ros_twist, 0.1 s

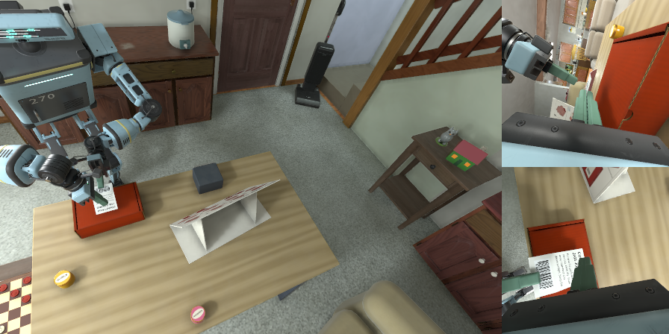R 686 -76 166, 31 32 -90, 93 -30 21, 0. L 593 -51 136, 95 -32 -7, -7 2 -100, 0. Base. Camera 1316 -117 1075, -36 52 -78, 68 72 17

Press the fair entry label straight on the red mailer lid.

right_twist: {linear: {x: 0.000, y: 0.000, z: 0.000}, angular: {x: 0.00, y: 0.00, z: 0.00}}
right_gripper: {position: 0.000}
left_twist: {linear: {x: 0.000, y: 0.000, z: 0.000}, angular: {x: 0.00, y: 0.00, z: 0.00}}
left_gripper: {position: 0.000}
cmd_vel: {linear: {x: 0.000, y: 0.000}, angular: {z: 0.00}}
